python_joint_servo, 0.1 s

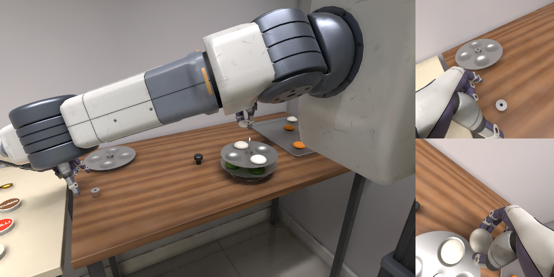R joints 101 18 -118 113 -128 74 -67, 512 -22 153, 1 -1 -100, 99 -10 1, 47, tips 14 15 124, 24 76 125, 6 76 125, -10 41 61, -21 40 55. L joints 53 63 -70 41 139 -63 -53, 545 540 62, -12 -43 -89, -96 27 0, 71, tips 15 12 123, 15 -105 124, 6 -43 75, -10 -41 66, -21 -39 59. Torso joints 738. Base. Camera -208 463 484, 83 -38 -42, -43 -90 -3
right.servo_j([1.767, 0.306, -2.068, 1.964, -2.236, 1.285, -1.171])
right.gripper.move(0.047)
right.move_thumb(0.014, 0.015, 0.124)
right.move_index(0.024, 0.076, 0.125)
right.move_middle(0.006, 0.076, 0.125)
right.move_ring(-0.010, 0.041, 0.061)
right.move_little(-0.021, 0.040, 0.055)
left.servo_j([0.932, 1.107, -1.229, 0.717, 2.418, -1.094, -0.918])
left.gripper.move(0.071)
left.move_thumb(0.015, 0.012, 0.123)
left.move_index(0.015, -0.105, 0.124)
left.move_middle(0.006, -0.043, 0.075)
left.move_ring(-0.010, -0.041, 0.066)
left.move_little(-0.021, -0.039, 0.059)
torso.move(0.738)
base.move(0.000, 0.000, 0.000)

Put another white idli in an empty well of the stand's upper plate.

right.servo_j([1.784, 0.239, -2.028, 2.022, -2.225, 1.281, -1.206])
right.gripper.move(0.032)
right.move_thumb(0.015, 0.018, 0.124)
right.move_index(0.024, 0.074, 0.125)
right.move_middle(0.006, 0.075, 0.125)
right.move_ring(-0.010, 0.040, 0.062)
left.move_thumb(0.016, 0.012, 0.123)
left.move_index(0.016, -0.106, 0.124)
left.move_ring(-0.010, -0.040, 0.065)
